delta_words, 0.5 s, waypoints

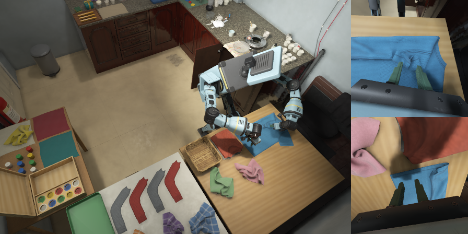R 598 1486 794, 13 99 8, -52 0 85, 28. L 844 1540 982, -12 84 53, 98 0 22, 35. Base. Camera 2361, 2 83 56, 100 -3 0

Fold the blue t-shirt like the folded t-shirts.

R right 0 L up 19 away 15 tipnear 7 ccw 1 tipright 2
